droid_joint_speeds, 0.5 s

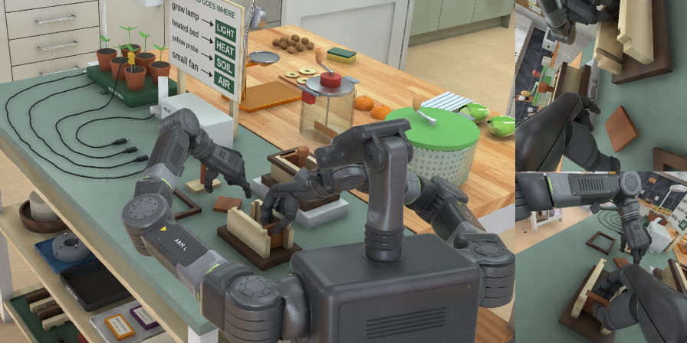R joints 91 19 -60 123 60 -91 77, 410 69 72, -6 31 -95, 92 39 7, 6, tips 17 39 122, 23 60 124, 4 59 121, -10 41 66, -21 39 59. L joints 99 24 -69 53 115 -85 -96, 642 102 37, 34 -20 -92, 49 87 -1, 55, tips 15 1 124, 15 -94 125, 7 -44 74, -10 -40 66, -21 -39 60. Torso joints 175. Base. Camera -887 557 947, 83 -29 -47, -30 -95 5

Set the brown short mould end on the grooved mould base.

[0.01, -0.01, 0.01, -0.01, 0.02, -0.01, 0.00, 0.84, -0.001, -0.024, 0.005, 0.000, 0.016, 0.004, 0.000, 0.015, 0.005, 0.000, 0.000, 0.000, 0.000, 0.000, 0.000, -0.07, 0.02, -0.05, 0.02, 0.01, 0.08, -0.05, 0.57, 0.000, -0.015, 0.000, 0.000, 0.016, 0.000, 0.000, 0.000, 0.000, 0.000, 0.000, 0.000, 0.000, 0.000, 0.000, 0.003, 0.000, 0.000, 0.000]
